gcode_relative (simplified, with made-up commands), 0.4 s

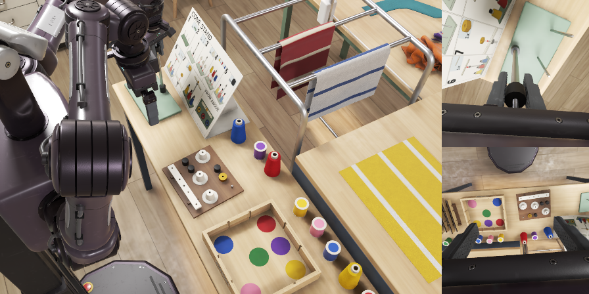R 282 6 621, 0 0 -100, 0 100 0, 110. L 509 563 217, 0 0 -100, -95 -31 0, 23. Base. Camera 126 -639 1327, 28 52 -81, 88 -48 0

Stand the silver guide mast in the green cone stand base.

T1 G91 G1 X0.3 Y-0.2 Z0.0
T2 G91 G1 X0.0 Y0.2 Z-0.6 A0.0 B0.0 C0.7 S36.5
